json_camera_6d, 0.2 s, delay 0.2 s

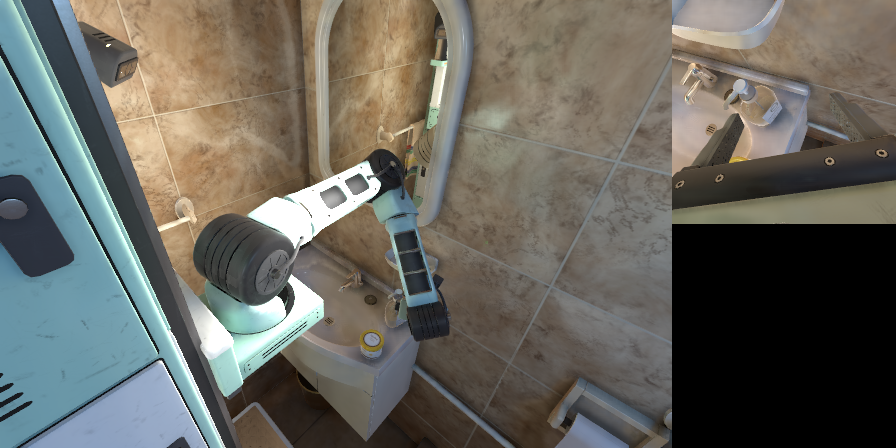R 231 230 889, 18 12 98, 97 14 -20, 101. Camera 1651, 0 -82 -57
{"arm": {"position": [0.231, 0.230, 0.889], "rotation": [0.165, -0.982, 0.092, 0.970, 0.145, -0.195], "gripper": 0.101}}

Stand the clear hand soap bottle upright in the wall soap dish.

{"arm": {"position": [0.204, 0.260, 0.929], "rotation": [-0.019, -0.998, 0.054, 0.999, -0.017, 0.032], "gripper": 0.101}}
